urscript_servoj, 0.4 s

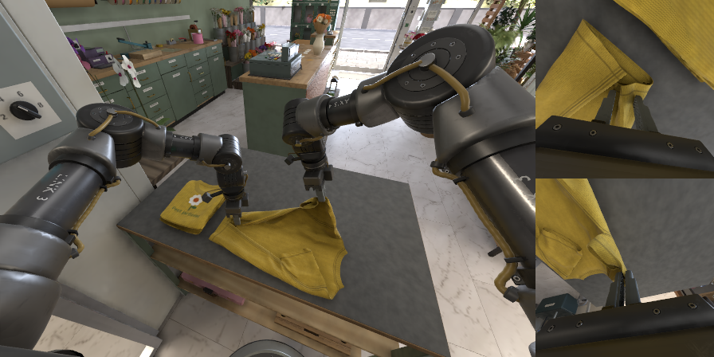R joints 115 -8 -136 77 -69 37 -88, 555 -124 947, -10 -33 -94, 96 -30 0, 5. L joints 95 17 -116 92 -65 3 82, 537 157 824, 0 0 -100, 99 14 0, 32. Torso joints 703. Base. Camera 133 8 1404, 73 7 -68, 10 -100 0
servoj([1.9984, -0.1410, -2.3807, 1.3508, -1.1995, 0.6434, -1.5290]) # right
rq_move(244) # right
servoj([1.6525, 0.3045, -2.0269, 1.6057, -1.1415, 0.0609, 1.4323]) # left
rq_move(181) # left
set_torso([0.703])
set_base([0.000, 0.000, 0.0000])

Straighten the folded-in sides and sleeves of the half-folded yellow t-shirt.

rq_move(242) # right
rq_move(185) # left
set_base([0.000, 0.000, -0.0002])
